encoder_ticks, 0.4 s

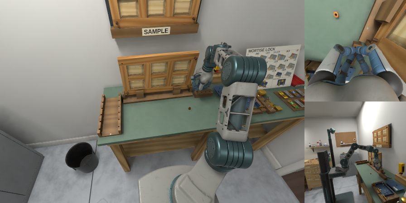R joints 54 -39 31 83 -2 59 11, 615 -251 58, 11 -1 -99, 91 -41 11, 6, tips 0 -11 157, 13 0 157, 0 13 158, -12 0 157. Torso joints 557. Base. Head -9 49. Camera 18 150 657, 65 -10 -75, -15 -99 0
2662,1607,2403,2997,2020,2719,2176,6,0,-11,157,13,0,157,0,13,158,-12,0,157,557,0,0,2048,1951,2601

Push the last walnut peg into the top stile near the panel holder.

2736,1421,2112,3346,2020,2487,2342,0,0,4,149,-10,0,144,0,-10,143,9,0,144,557,0,0,2048,1950,2601
